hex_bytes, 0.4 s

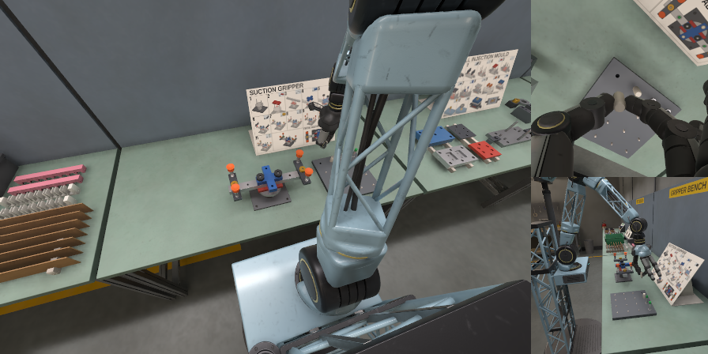R 249 597 616, 4 100 6, 64 -8 77, 9, tips 0 -17 175, 30 106 171, 0 15 177, -30 106 172. Base. Head -17 54. Camera 755, 0 81 59, 100 0 0

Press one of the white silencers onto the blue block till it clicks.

AD85396818158344ABFFF800800800800790839800800800800800800800800800800800
